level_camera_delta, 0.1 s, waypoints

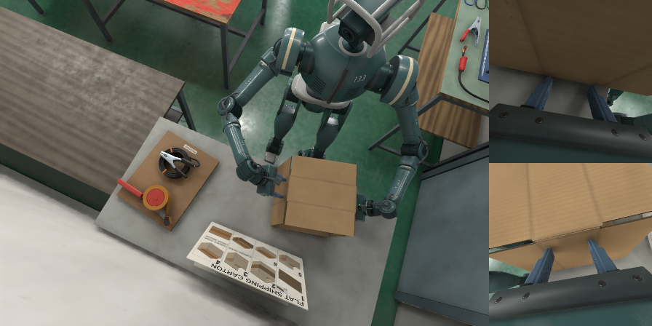R 181 1002 227, 70 70 -14, -18 -1 -98, 60. L 449 1143 176, -77 62 15, 19 -1 98, 60. Base. Camera 1162, 3 95 31, 100 -3 0

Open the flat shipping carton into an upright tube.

R477506504501500504500 L505502498498500490500 B500500500
